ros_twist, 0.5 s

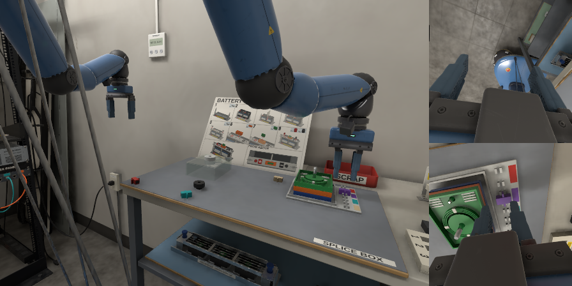R 465 -520 72, 0 0 -100, -13 -99 0, 30. L 569 307 178, 0 0 -100, 0 -100 0, 94. Base. Camera -188 -376 261, 93 32 -20, 33 -94 3

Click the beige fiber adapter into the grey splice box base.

right_twist: {linear: {x: 0.043, y: 0.177, z: 0.068}, angular: {x: 0.00, y: 0.00, z: -0.06}}
right_gripper: {position: 0.036}
left_twist: {linear: {x: 0.000, y: 0.000, z: 0.000}, angular: {x: 0.00, y: 0.00, z: 0.00}}
left_gripper: {position: 0.094}
cmd_vel: {linear: {x: 0.000, y: 0.000}, angular: {z: 0.000}}
